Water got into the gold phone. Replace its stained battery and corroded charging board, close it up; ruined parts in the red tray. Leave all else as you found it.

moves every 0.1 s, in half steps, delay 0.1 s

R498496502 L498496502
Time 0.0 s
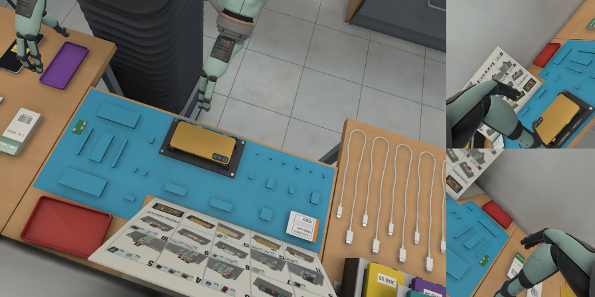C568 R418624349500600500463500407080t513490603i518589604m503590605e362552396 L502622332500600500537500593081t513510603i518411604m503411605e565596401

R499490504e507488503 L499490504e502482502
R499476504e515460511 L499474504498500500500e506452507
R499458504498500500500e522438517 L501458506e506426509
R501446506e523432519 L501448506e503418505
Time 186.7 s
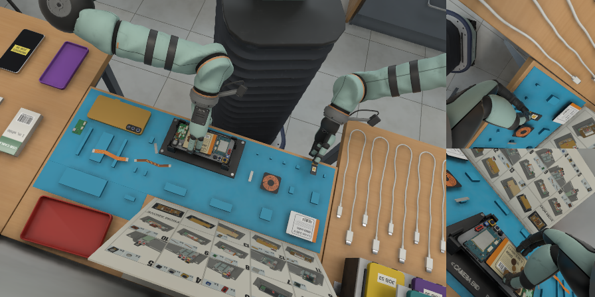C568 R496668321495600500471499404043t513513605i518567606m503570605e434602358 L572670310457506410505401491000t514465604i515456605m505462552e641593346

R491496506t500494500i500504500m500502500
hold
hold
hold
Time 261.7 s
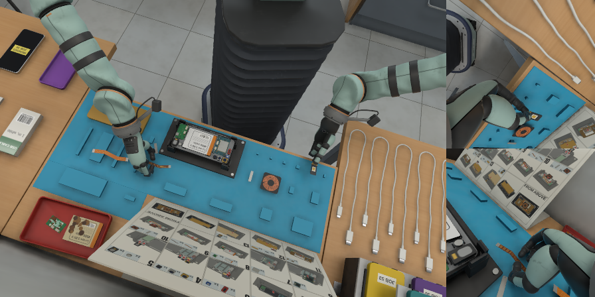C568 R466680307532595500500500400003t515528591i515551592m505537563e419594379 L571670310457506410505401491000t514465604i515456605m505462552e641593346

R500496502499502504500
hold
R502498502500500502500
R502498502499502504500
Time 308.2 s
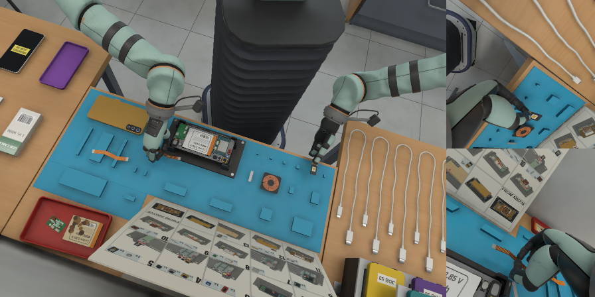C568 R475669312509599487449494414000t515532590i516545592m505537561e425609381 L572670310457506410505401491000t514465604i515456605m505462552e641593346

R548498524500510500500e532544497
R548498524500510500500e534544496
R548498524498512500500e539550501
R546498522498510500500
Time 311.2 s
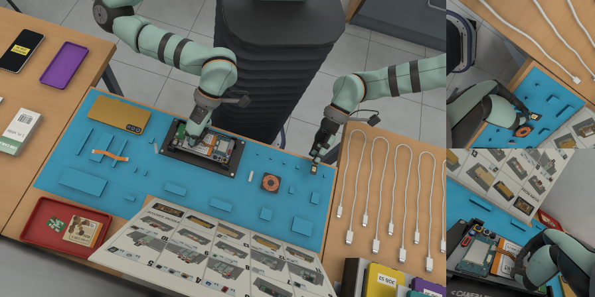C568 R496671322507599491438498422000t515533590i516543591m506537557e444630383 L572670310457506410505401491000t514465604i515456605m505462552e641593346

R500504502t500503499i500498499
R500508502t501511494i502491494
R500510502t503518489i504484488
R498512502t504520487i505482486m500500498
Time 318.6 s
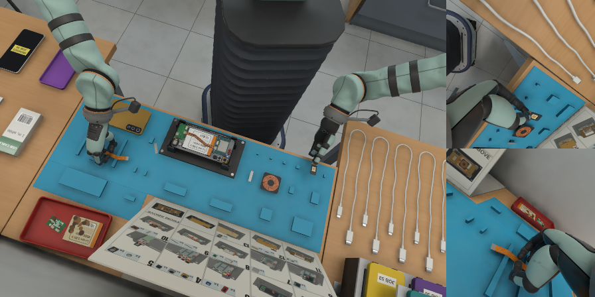C568 R438679312511599491462496408000t515530590i516546591m506536560e416593392 L571670310457506410505401491000t514465604i515456605m505462552e641593346

hold
R507492505
R513488505
R520484506500502500500
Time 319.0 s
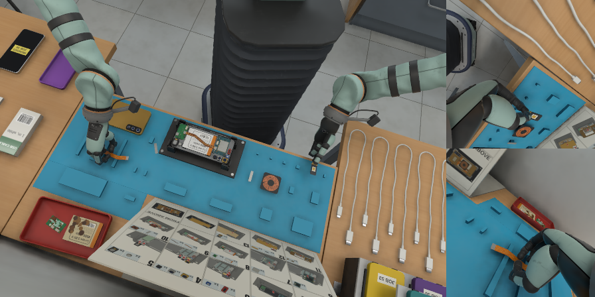C568 R439678312511599491462496408000t515530590i516546591m506536561e415593392 L571670310457506410505401491000t514465604i515456605m505462552e641593346

R524480507498504500500
R529476510498506500500
R533474511498506500500
R537474510498506500500
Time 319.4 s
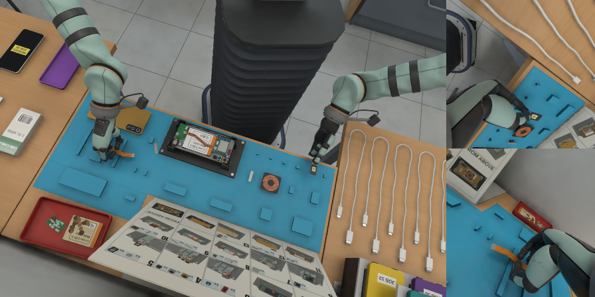C568 R444674313511599489458495409000t515530590i516546591m506536561e415593394 L571670310457506410505401491000t514465604i515456605m505462552e641593346

R539476510
R541478511498506500500
R546480512498506500500
R552486513498506500500e509526496
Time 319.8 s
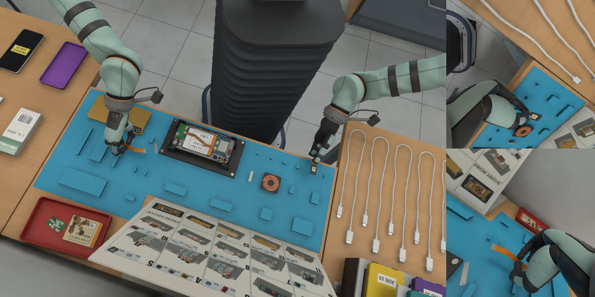C568 R453669315510599488454493411000t515530590i516546591m506536561e416597394 L571670310457506410505401491000t514465604i515456605m505462552e641593346

R556490514498506498500
R556494514498506498500
R558496513498506500500
R561498515498508500500
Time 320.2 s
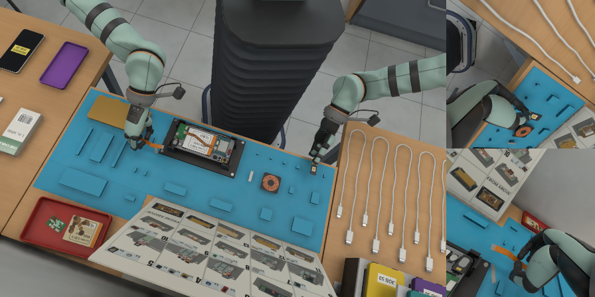C568 R465668318510598486450492414000t515530590i516546591m506536561e421606394 L571670310457506410505401491000t514465604i515456605m505462552e641593346

R559498515498508500500
R559498515498506500500e536554496
R559498515498506500500e540552495
R561498515498506498500e547554498
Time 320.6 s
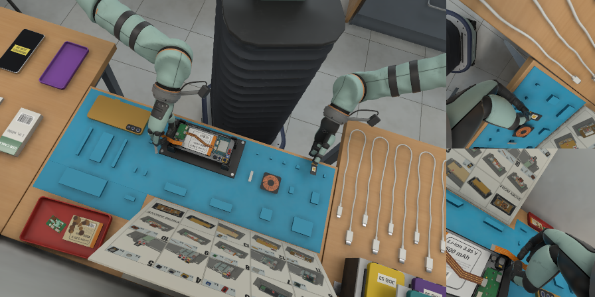C568 R478668321509598484445491417000t515530590i516546591m506536561e429619394 L572670310457506410505401491000t514465604i515456605m505462552e641593346

R559498515498506498500e549552501
R553500515498506500500e549548501
R548500512498506500500e545540500
R539502510
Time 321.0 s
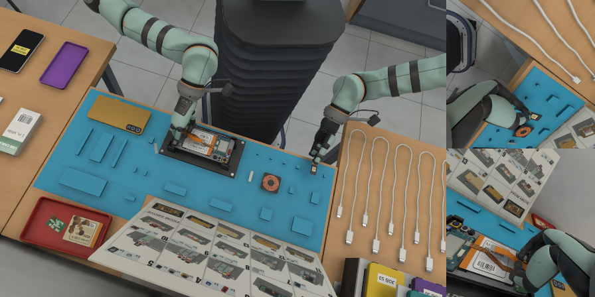C568 R490668324508598482441490420000t515530590i516546591m506536561e440629394 L572670310457506410505401491000t514465604i515456605m505462552e641593346

R531502509
R522502507
R515502505
R509500502
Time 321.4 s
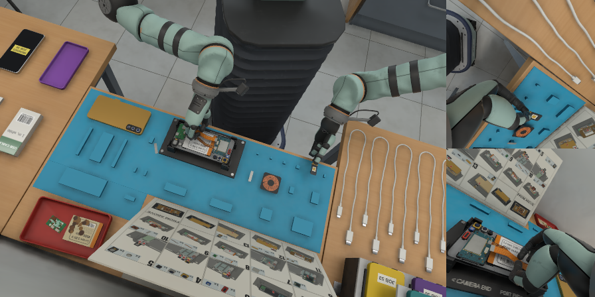C568 R496669325508598482441490420000t515530590i516546591m506536561e445633394 L572670310457506410505401491000t514465604i515456605m505462552e641593346

hold
hold
R500498502500502500500
R500498502502504500500
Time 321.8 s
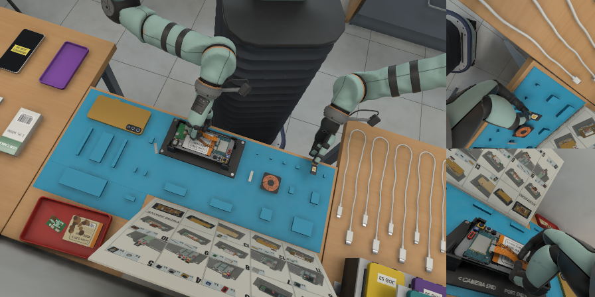C568 R497670325508598482441490420000t515530590i516546591m506536561e445633394 L572670310457506410505401491000t514465604i515456605m505462552e641593346

R500498502502504500500
hold
R500498502502504500500
hold
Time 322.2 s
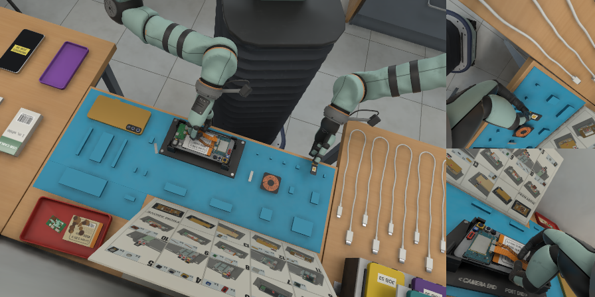C568 R497670325508598483438491422000t515530590i516546591m506536561e447635395 L572670310457506410505401491000t514465604i515456605m505462552e641593346

R500498500502504500500
hold
R500498502500504500500
R500498502500504500500
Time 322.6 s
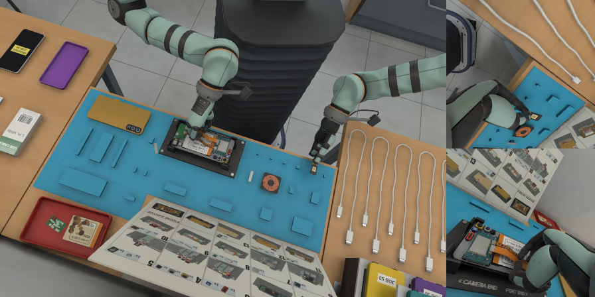C568 R497670325508598484436492424000t515530590i516546591m506536561e449636395 L572670310457506410505401491000t514465604i515456605m505462552e641593346

R500500502502502500500
R500502502
R500504502
hold
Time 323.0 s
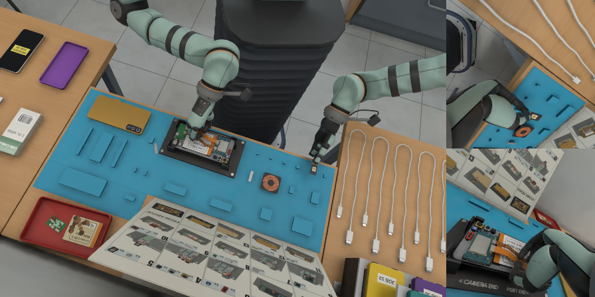C568 R497671325508599485435493424000t515530590i516546591m506536561e449636395 L572670310457506410505401491000t514465604i515456605m505462552e641593346

R498500502
hold
R500498502
hold
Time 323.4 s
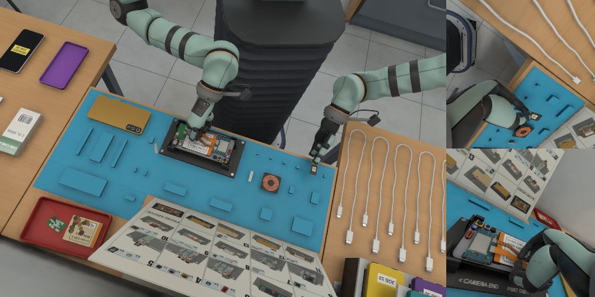C568 R497671325508599485435493424000t515530590i516546591m506536561e449636395 L572670310457506410505401491000t514465604i515456605m505462552e641593346

hold
R500498502500502500500
hold
hold
hold
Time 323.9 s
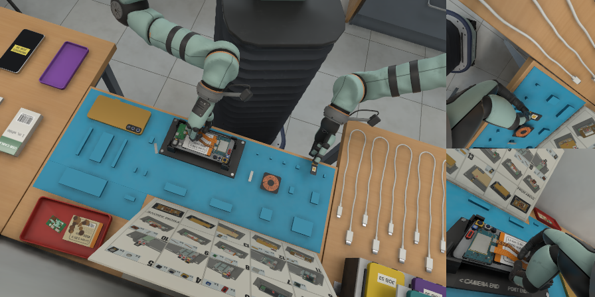C568 R497672325508599485435493425000t515530590i516546591m506536561e450636396 L572670310457506410505401491000t514465604i515456605m505462552e641593346

R500496500500502500500
hold
hold
R500498502500502500500
hold
